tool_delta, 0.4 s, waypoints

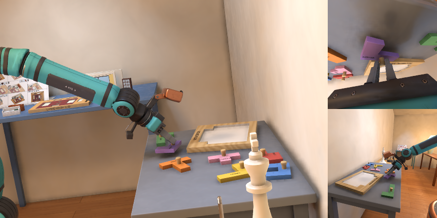R -42 498 1827, 61 75 23, -35 0 94, 16. Camera 551, -3 20 98, 99 14 0

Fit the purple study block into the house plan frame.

R363473585496500494484
